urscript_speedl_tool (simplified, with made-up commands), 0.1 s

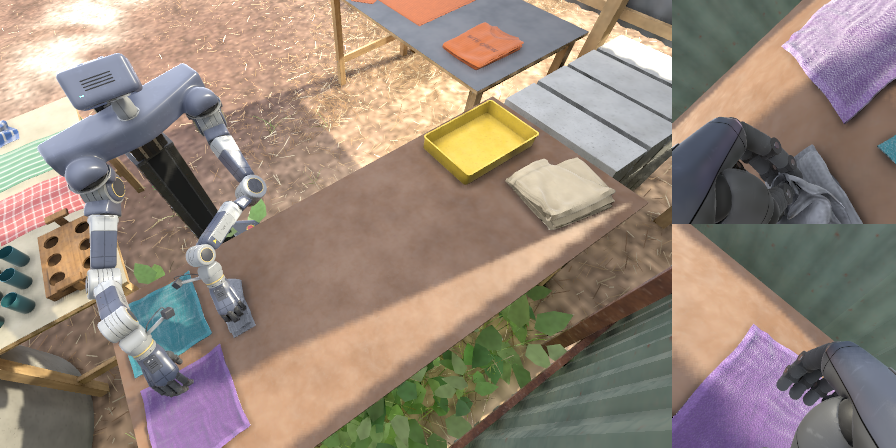R -528 1017 175, 4 100 3, 58 0 -81, 54, tips 15 12 125, 21 82 126, 4 82 126, -13 82 122, -27 84 109. L -451 1111 372, 4 100 -6, -47 7 88, 0, tips 15 -51 120, 26 -58 125, 4 -60 125, -13 -54 121, -28 -55 110. Base. Camera 1959, -8 84 54, 100 9 0

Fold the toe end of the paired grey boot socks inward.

right: speedl(in_tool([0.000, 0.000, 0.000, 0.00, 0.00, 0.00]), a=5)
right: rq_move(109)
right: set_thumb([0.000, 0.000, 0.000])
right: set_index([0.000, 0.000, 0.000])
right: set_middle([0.000, 0.000, 0.000])
right: set_ring([0.000, 0.000, 0.000])
right: set_little([0.000, 0.000, 0.000])
left: speedl(in_tool([0.000, -0.016, 0.020, 0.00, 0.00, 0.00]), a=5)
left: rq_move(255)
left: set_thumb([0.000, 0.000, 0.000])
left: set_index([0.000, 0.000, 0.000])
left: set_middle([0.000, 0.000, 0.000])
left: set_ring([0.000, 0.000, 0.000])
left: set_little([0.000, 0.000, 0.000])
set_base([0.000, 0.000, 0.00])
